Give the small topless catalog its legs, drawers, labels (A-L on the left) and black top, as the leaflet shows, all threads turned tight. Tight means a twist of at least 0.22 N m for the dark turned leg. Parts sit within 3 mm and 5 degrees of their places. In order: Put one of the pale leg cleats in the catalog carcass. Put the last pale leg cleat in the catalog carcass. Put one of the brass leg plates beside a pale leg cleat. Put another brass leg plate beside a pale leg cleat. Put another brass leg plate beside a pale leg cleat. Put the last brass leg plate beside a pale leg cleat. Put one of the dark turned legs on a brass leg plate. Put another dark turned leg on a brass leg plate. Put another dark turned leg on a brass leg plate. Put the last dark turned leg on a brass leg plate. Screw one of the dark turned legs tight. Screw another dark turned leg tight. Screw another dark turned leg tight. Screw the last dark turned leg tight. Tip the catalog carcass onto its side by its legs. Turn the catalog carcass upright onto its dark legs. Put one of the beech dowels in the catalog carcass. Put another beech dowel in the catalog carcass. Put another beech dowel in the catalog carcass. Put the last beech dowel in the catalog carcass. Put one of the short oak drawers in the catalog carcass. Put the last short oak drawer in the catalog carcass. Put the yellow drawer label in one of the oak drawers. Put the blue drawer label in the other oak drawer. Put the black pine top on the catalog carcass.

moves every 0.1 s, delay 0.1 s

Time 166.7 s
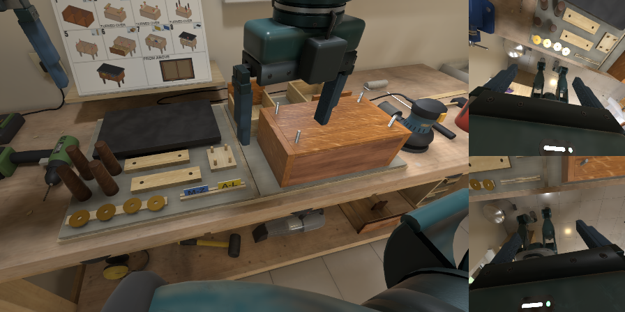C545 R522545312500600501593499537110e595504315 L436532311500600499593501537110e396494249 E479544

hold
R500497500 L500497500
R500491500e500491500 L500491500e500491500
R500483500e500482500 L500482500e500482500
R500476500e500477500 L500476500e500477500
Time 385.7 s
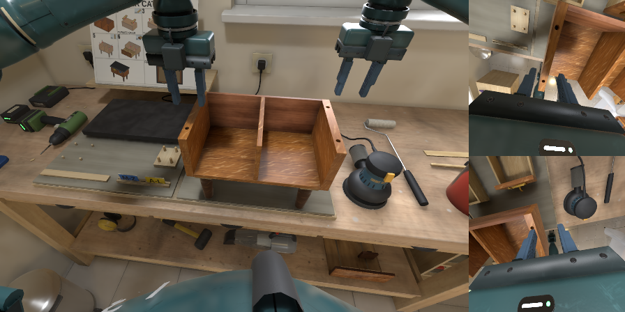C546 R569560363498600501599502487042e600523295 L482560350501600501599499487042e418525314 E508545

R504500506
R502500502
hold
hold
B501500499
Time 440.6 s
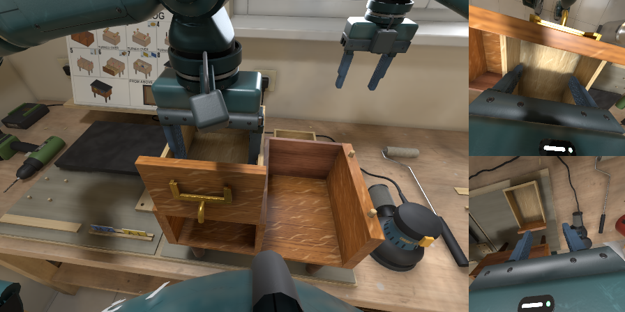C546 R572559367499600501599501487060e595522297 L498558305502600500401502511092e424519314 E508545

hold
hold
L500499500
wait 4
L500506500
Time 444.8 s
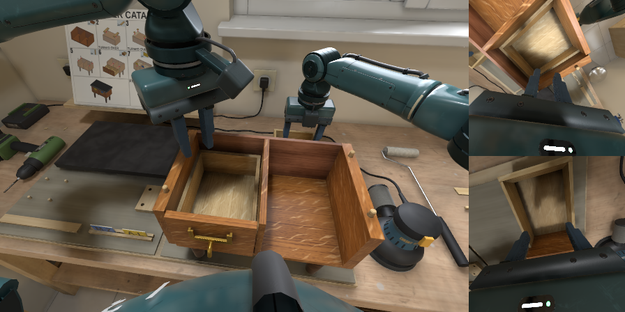C546 R550602368499600501599501487072e587543302 L490559314502600501417502445027e415517310 E508545

L484495508499465501500
L485494508499465500500
L486495508500467500500e488495491
L489496507501474500500e491494492
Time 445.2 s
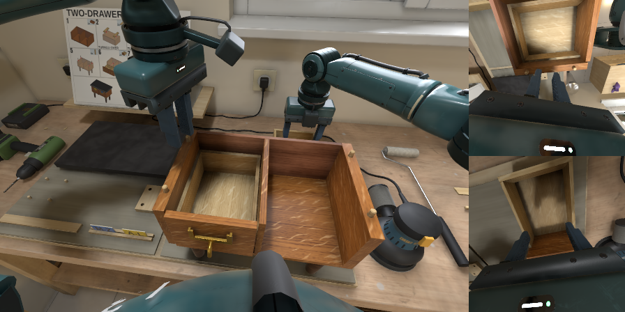C546 R550602368499600501599501487072e587543302 L483556318501600500461500408023e410515307 E508545

L492497504500482500500
L495498502500488500500
L497499502500493500500
L499499501500497500500
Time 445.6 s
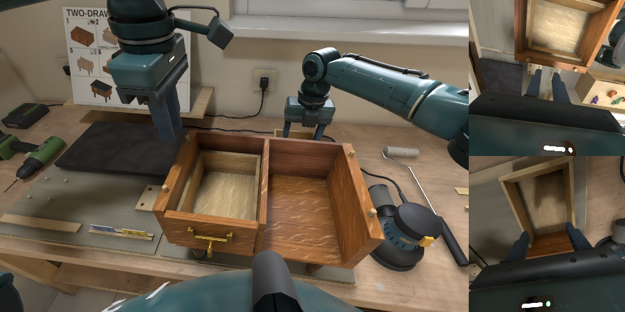C546 R550602368499600501599501487072e587543302 L480555319501600501485501401023e407514304 E508545

hold
L500500500
hold
R500502500
R500510500
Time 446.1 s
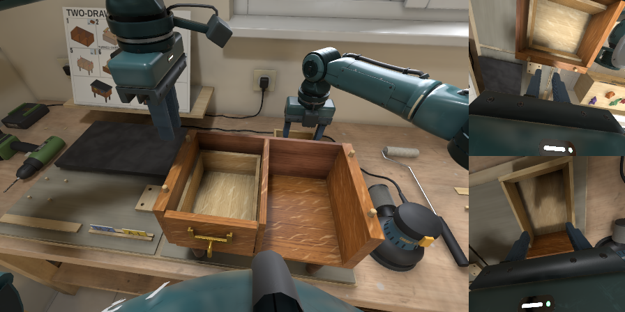C546 R550602368499600502599501487072e587543302 L480555320501600501487501401023e407514304 E508545

R500520500
R500526500
R500528500
R499527500
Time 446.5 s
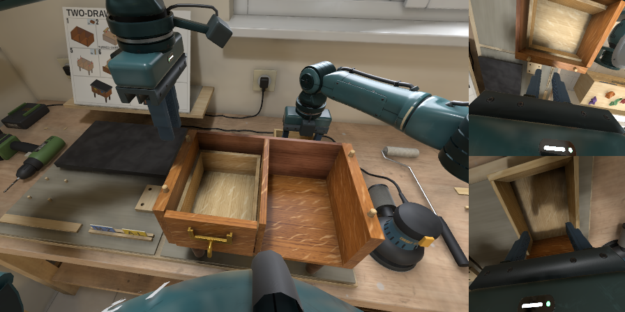C546 R550610368499600501599501487072e586546302 L480555320501600500487501401023e407514304 E508545

R499524499
R500518500
R500511500500500500538
R500506500e499499500
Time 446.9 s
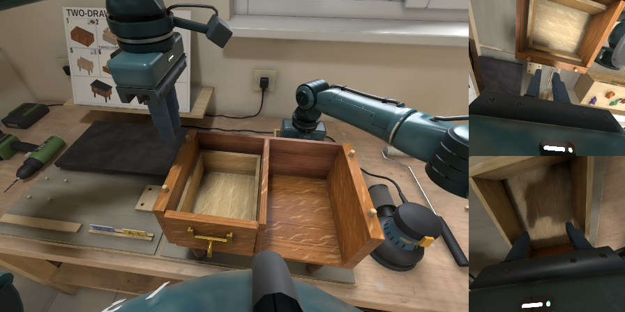C546 R550620368499600501599501487072e585552302 L480555320501600500487501401023e407514304 E508545

hold
R500501500
hold
hold
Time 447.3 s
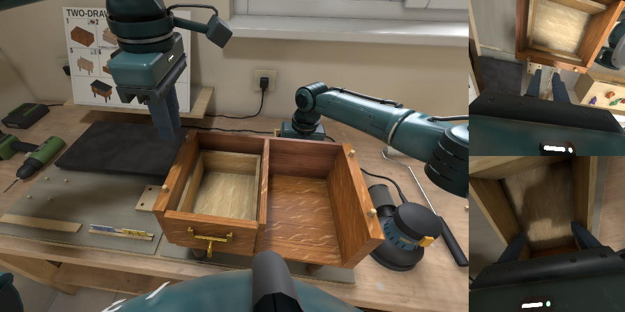C546 R550621368499600501599501487092e584552302 L480555320501600501487501401023e407514304 E508545

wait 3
R500491500
R500480500
R500463501
R500452500
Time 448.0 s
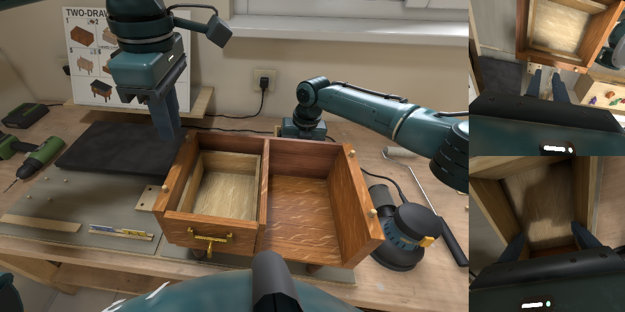C546 R550617368499600501599501487092e585550302 L480555320501600500487501401023e407514304 E508545

R500445500
R500444500e504470500
R500443500
R500443500
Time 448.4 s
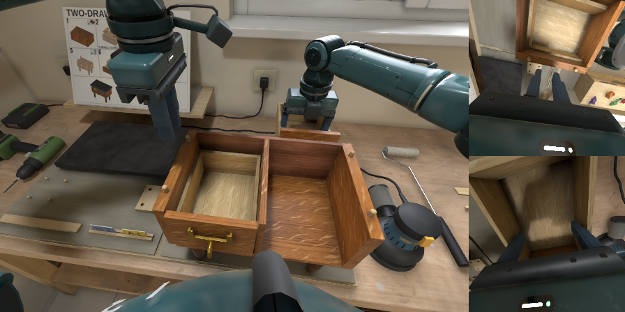C546 R550593368499600502599501487092e588540302 L480555320501600500487501401023e407514304 E508545

R500445499
R499447498
R498453492
R496460485e506479494
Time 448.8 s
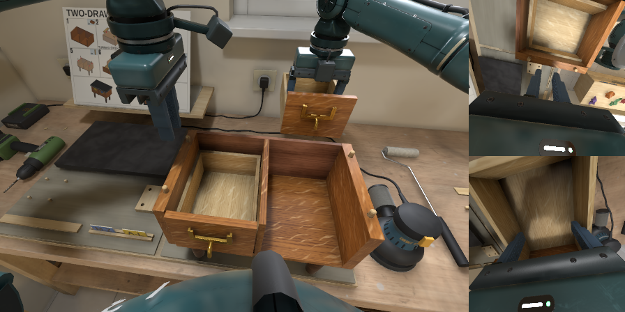C546 R550570367499600501599501487092e586529302 L480555320501600500487501401023e407514304 E508545

R495466476e513480491
R493471468
R491477459
R489482453e524484484
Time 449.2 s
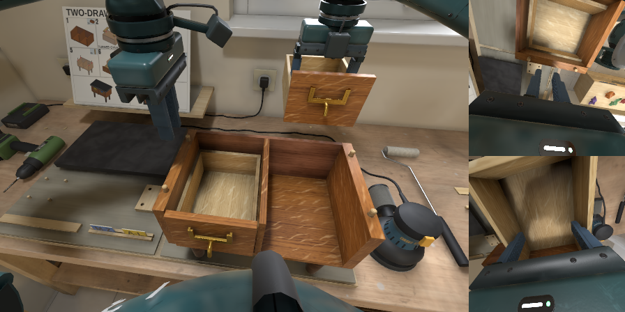C546 R547556356499600502599502487092e591521299 L480555320501600500487501401023e407514304 E508545

R488488448e524485483
R487491445e521488484
R487493445
R487493445
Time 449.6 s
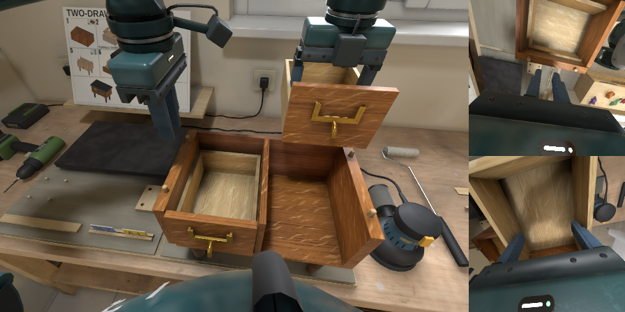C546 R542551334498600502599502487092e601515292 L480555320501600500487501401023e407514304 E508545

R487494445
R487495446
R488502452
R490511460
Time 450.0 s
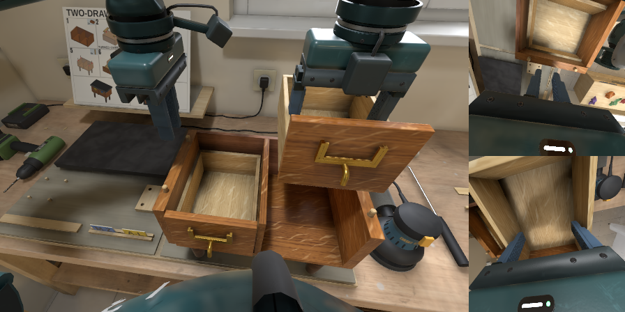C546 R536549311498600502599502487092e606513288 L480555320501600500487501401023e407514304 E508545

R493519473
R496523484
R498518493e502506501
R499510498499500500500e501501500
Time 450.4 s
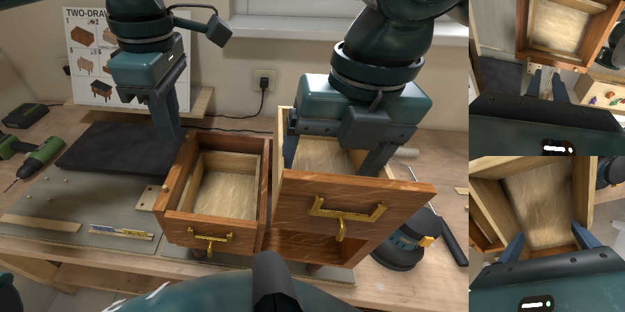C546 R534558301498600501599502487092e608515287 L480555320501600500487501401023e407514304 E508545

R499504500
hold
R500500500
hold
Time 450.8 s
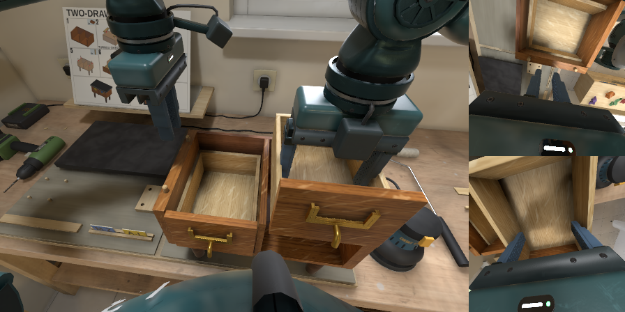C546 R534560300498600500599502487092e608515287 L480555320501600501487501401023e407514304 E508545

hold
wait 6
R499506500
R499514501
R499523501
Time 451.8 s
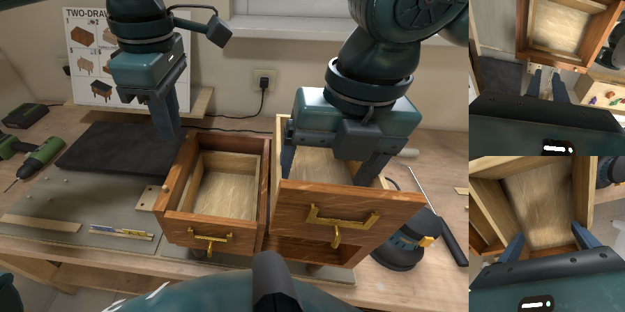C546 R534560301498600500599502487092e608516288 L480555320501600500487501401023e407514304 E508545

R500529500
R500533499
R500534499
R500534500
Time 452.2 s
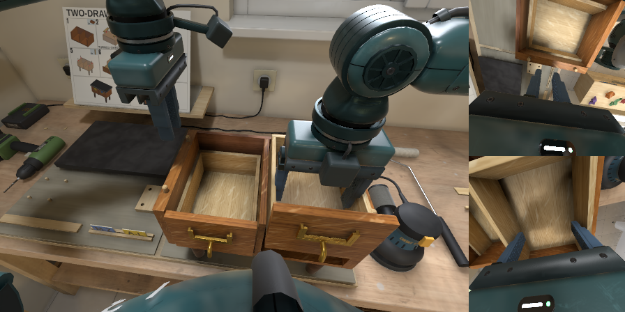C546 R533573301498600500599502487092e608522289 L480555320501600500487501401023e407514304 E508545

R500531501
R501522503
R501513506
R502505509
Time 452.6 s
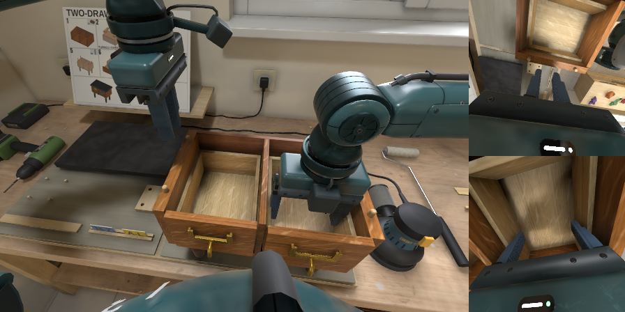C546 R534586301498600500599502487092e609529290 L480555320501600500487501401023e407514304 E508545

R501501509
R501499507
hold
hold
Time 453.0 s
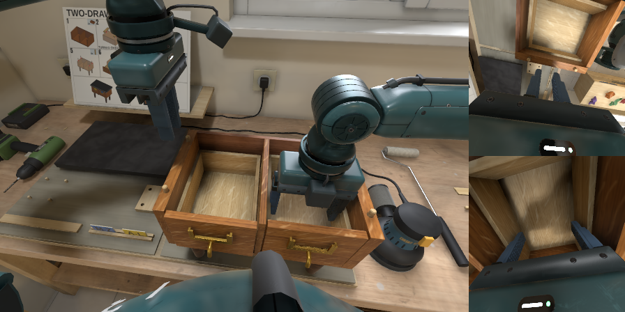C546 R534588305498600500599502487092e609531291 L480555320501600501487501401023e407514304 E508545

hold
hold
R500499501500500500490 L495507498
R500498501500500500490 L489515496
R500491501500500500490 L479526494
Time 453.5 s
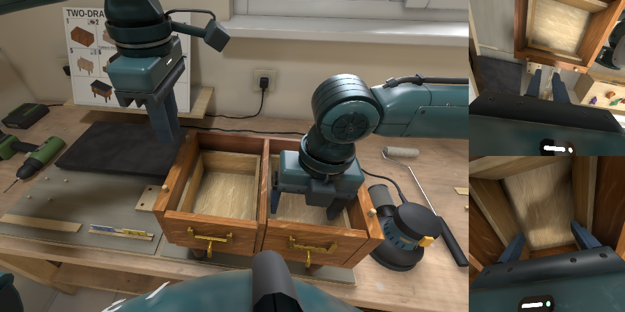C546 R534588305498600501599502487086e609531291 L478557319501600500487501401023e406514304 E508545

R500483500500500500492e500488498 L472534492
R500470499 L468540490
R500460499 L467541490
R501456501 L467542490e472521473
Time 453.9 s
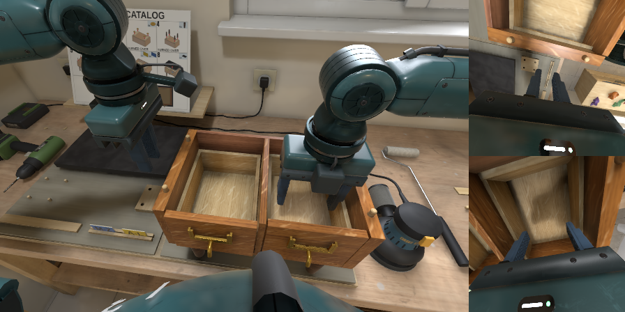C546 R534578305498600501599502487074e609526290 L467571316501600501487501401023e395523297 E508545

R504458502 L468543490e474519471
R513467508 L471545491500500501500
R524477514 L474547492
R534485520 L478549493
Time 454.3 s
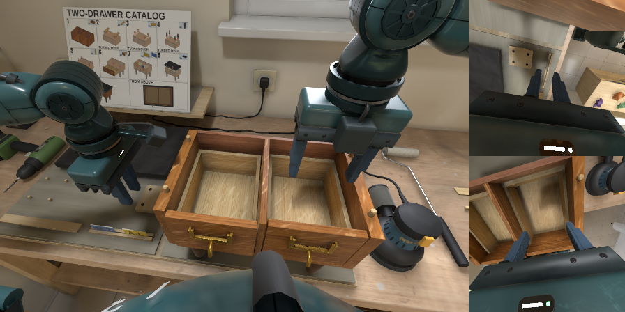C546 R537563307498600501599502487074e610519287 L455588312501600501487501401023e384532286 E508545

R541489524 L482549494
R544492525 L488545496
R544493525 L493537498
R538494522 L497524500
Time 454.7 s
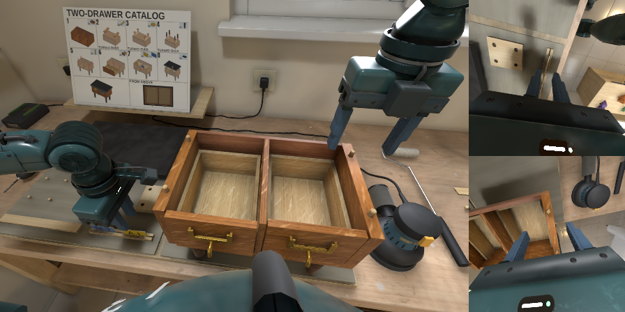C546 R555557317498600501599502487074e618520280 L447610309501600500487501401023e380539279 E508545

R530495517 L499512500
R519497511 L500504500
R510498506e501496497 L500501500
hold
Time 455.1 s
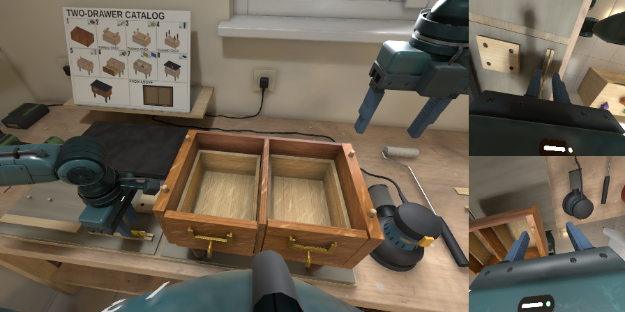C546 R566556324498600501599502487074e622522276 L446615309501600501487501401023e380541279 E508545

hold
L500500500
R500500500
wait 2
L500505500
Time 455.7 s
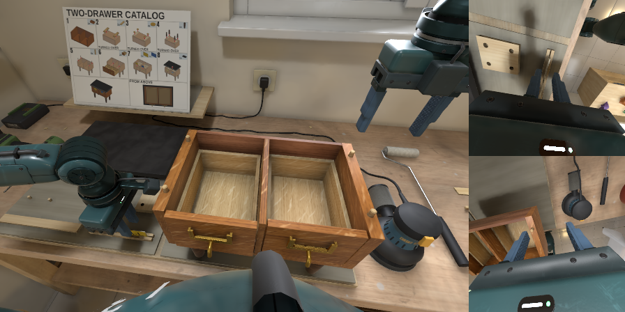C546 R567555324498600501599502487074e622521275 L447615309501600501487501401023e380541279 E508545

L499510500
L499511500
L499509501
hold
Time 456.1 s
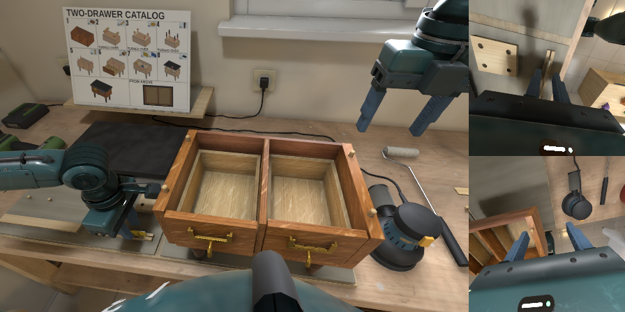C546 R567555324498600501599502487074e622521275 L446619309501600501487501401023e380542279 E508545

hold
hold
L500500499500500499478
hold
L500501500
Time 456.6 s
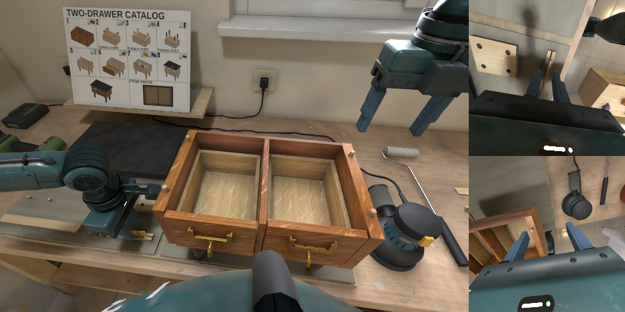C546 R567555324498600501599502487074e622521275 L446620309501600501487501401021e380543279 E508545

hold
hold
hold
hold
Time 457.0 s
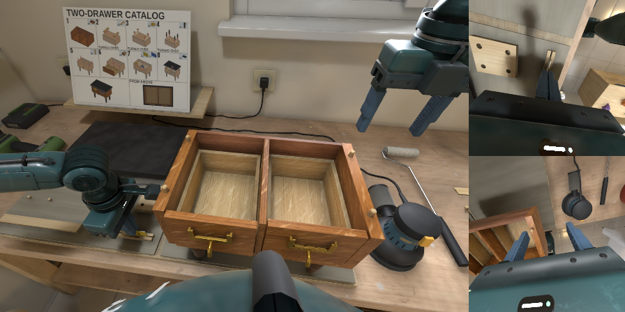C546 R567555324498600501599502487074e622521275 L446620310502600501487501401000e380543279 E508545

hold
L500492500
L500482500e500492499
L500468500
L500458500
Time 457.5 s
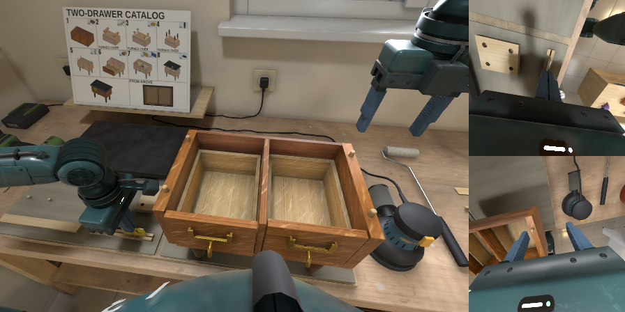C546 R567555324498600501599502487074e622521275 L446615309501600501487501401000e380541279 E508545

L500451500
L500448500
L500447500
L500448500
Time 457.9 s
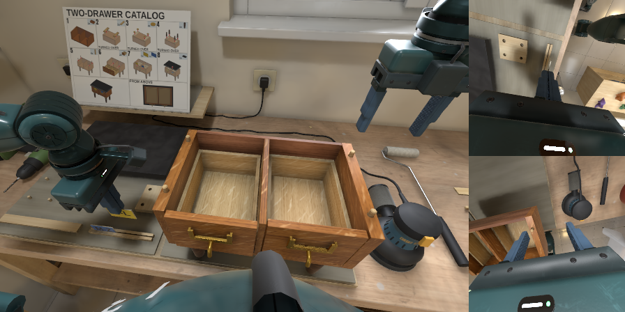C546 R567555324498600501599502487074e622521275 L446594309501600501487501401000e378536275 E508545

L501448500
L502449499e504483505
L507455498
L512461496
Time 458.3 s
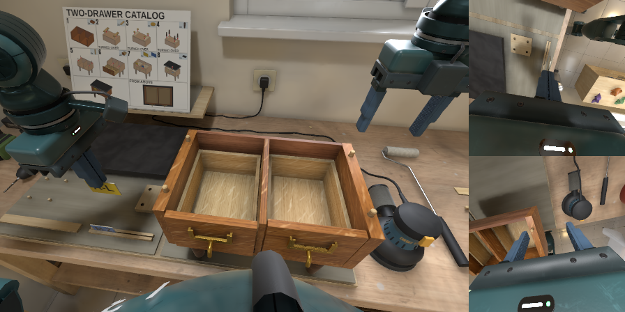C546 R567555324498600501599502487074e622521275 L446575309501600501487501401000e379531276 E508545

L519467493
L525471490
L532475487
L538479485
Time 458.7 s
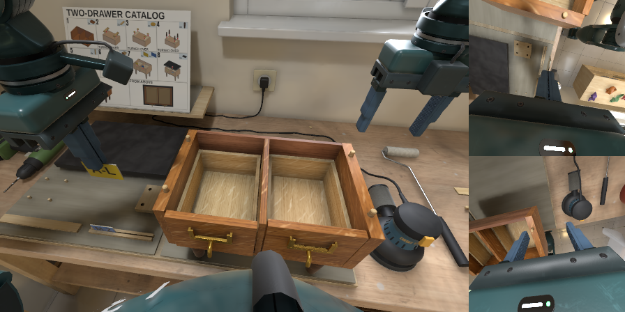C546 R567555324499600501599502487074e622521275 L455558306501600501487501401000e384523283 E508545

L543483483e532471527
L546487481e537470526
L546491481e540472524
L544495482
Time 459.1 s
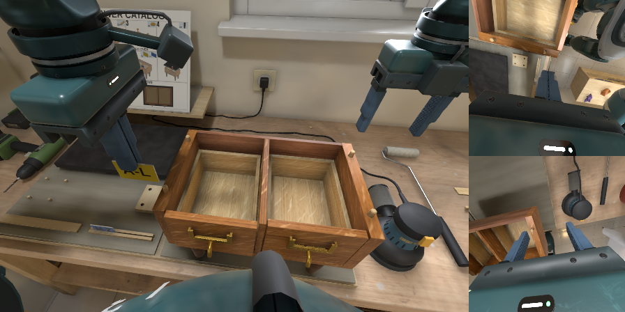C546 R567555324499600501599502487074e622521276 L474552298501600501487501401000e397511295 E508545

L540501484
L535508486
L529516488
L522523491
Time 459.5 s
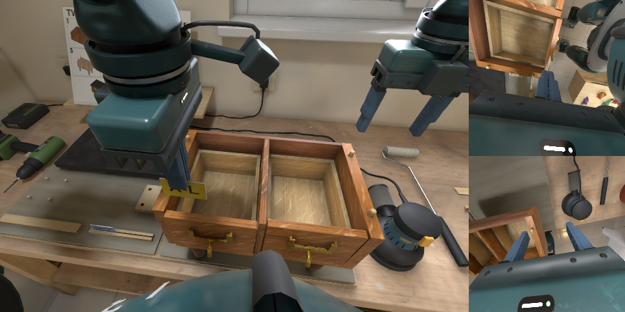C546 R567555324499600501599502487074e622521275 L490553291501600500487500401000e414503304 E508545

L514527494e516504509
L507527497e509506507
L503520499e504506505
L501511500
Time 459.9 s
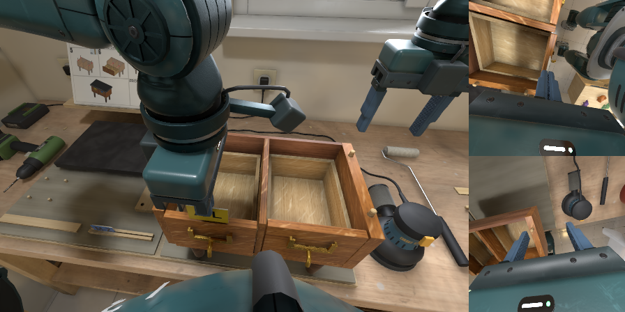C546 R567555324498600501599502487074e622521276 L495563289501600500487500401001e422505308 E508545

L501511500
hold
L501511500499500500500
hold
hold
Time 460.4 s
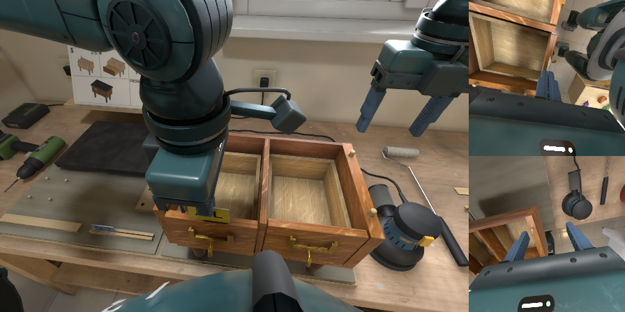C545 R567555324499600501599502487074e622521276 L496563289502600501487501401000e423504309 E508545

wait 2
L500504500
L500499500
L500497497
L499496494499500499500
L499497495
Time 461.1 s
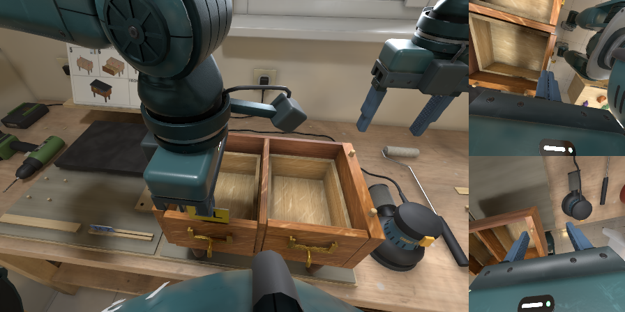C546 R567555324498600501599502487074e622521275 L496562288501600500487500401000e422504308 E508545

L499498498
hold
hold
hold
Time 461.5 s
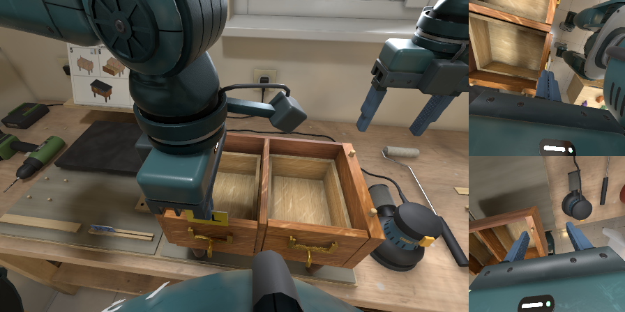C546 R567555324498600501599502487074e622521275 L495562287502600499487499401000e422504308 E508545

L500505500
L500509500501500500500
L500510500
L500507500
L500505500500500501500
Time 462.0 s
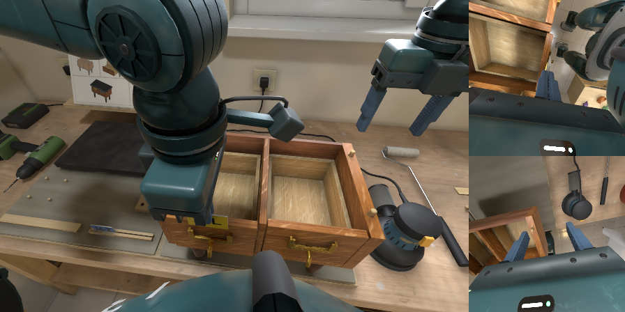C546 R567555324498600501599502487074e622521275 L495564287502600500487500401000e422505308 E508545

hold
hold
L500501500
hold
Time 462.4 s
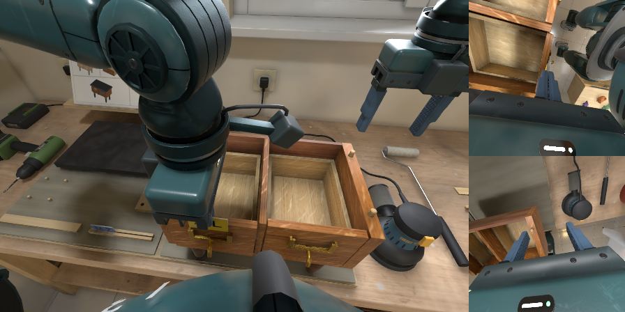C546 R567555324498600501599502487074e622521275 L495566287501600500487500401000e423505309 E508545

hold
hold
L500501502
L500503503500501499500
L500505502
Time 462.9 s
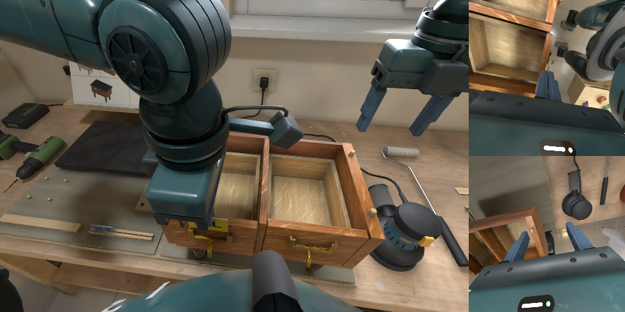C546 R567555324498600501599502487074e622521275 L495566287501600500487500401000e423506309 E508545

L500505500
L500505500
L500505500
L500504500
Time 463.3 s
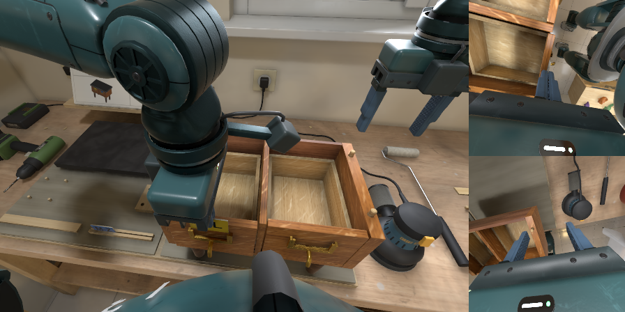C546 R567555324498600501599502487074e622521275 L495568288502600500486500401000e422507310 E508545

L500503500
L500502500
hold
hold
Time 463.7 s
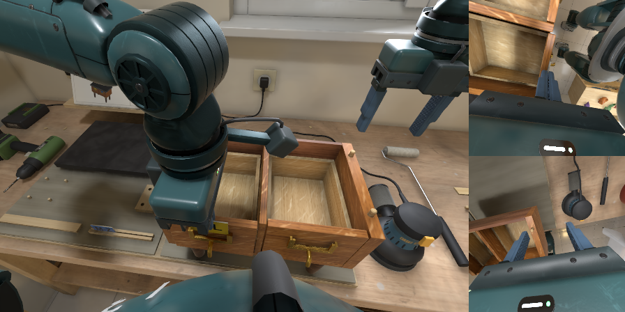C546 R567555324498600501599502487074e622521275 L495569288502600500486500401000e423508310 E508545

L500500500500500500514
hold
hold
hold
